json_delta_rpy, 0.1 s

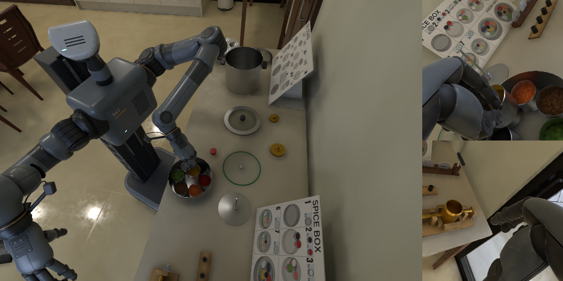R 354 -487 308, 0 0 -100, 83 -55 0, 96, tips 17 -13 122, 29 106 123, 6 107 125, -18 107 121. L 419 -58 124, 15 -5 -99, -94 29 -16, 0, tips 17 -42 121, 24 -56 124, 6 -56 123, -14 -43 56. Base. Camera 727 -327 898, -31 45 -84, 87 50 -5

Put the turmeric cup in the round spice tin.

{"left": {"position": {"x": -4.9, "y": -3.5, "z": -4.3}}}
